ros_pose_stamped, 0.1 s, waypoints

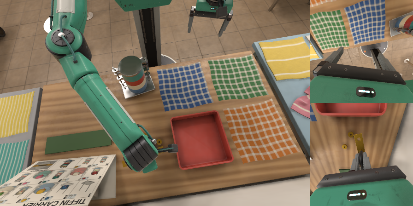R 796 -89 164, 0 0 -100, 98 19 0, 12. L 376 208 330, 0 -1 -100, -36 -93 1, 110. Base. Camera 816 -29 763, -36 -1 -93, 14 99 -6
right_pose: {position: {x: 0.7964, y: -0.0894, z: 0.1642}, orientation: {x: -0.637, y: -0.771, z: 0.001, w: 0.001}}
right_gripper: {position: 0.0116}
left_pose: {position: {x: 0.3757, y: 0.2084, z: 0.3299}, orientation: {x: 0.984, y: -0.181, z: -0.001, w: 0.005}}
left_gripper: {position: 0.1100}
base: {forward: 0.0000, left: 0.0000, turn_left: 0.000}

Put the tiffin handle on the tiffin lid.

right_pose: {position: {x: 0.7575, y: -0.0890, z: 0.1848}, orientation: {x: -0.638, y: -0.770, z: 0.002, w: -0.001}}
right_gripper: {position: 0.0002}
left_pose: {position: {x: 0.3753, y: 0.2079, z: 0.3295}, orientation: {x: 0.984, y: -0.179, z: -0.001, w: 0.004}}
base: {forward: 0.0004, left: -0.0006, turn_left: 0.000}
